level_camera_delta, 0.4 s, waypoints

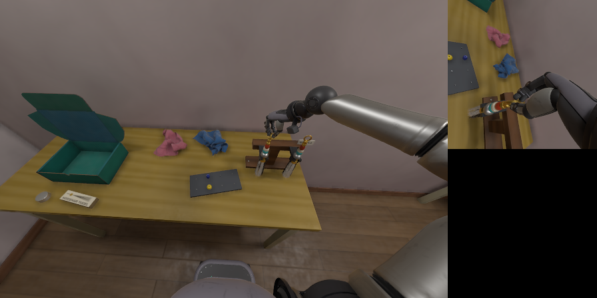R 174 382 404, 1 100 -1, -62 1 79, 8, tips 12 28 104, 18 45 105, 3 51 105, -10 43 102. Base. Camera 694, 0 76 65, 100 0 0

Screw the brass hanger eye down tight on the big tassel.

R499501502500607501492t502516495i500492496m500495498r500500500 B500500500
